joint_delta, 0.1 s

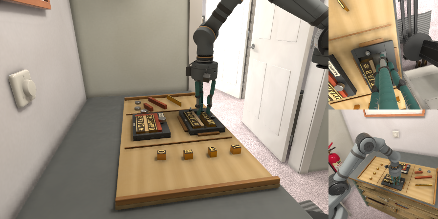R joints -5 26 44 100 -11 42 14, 580 -133 852, 0 0 -100, -73 -69 0, 31. Torso joints 755. Base. Camera 653 690 1182, 10 -92 -37, -100 -9 -3

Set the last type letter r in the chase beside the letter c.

R500500500500500500500515 B500500500
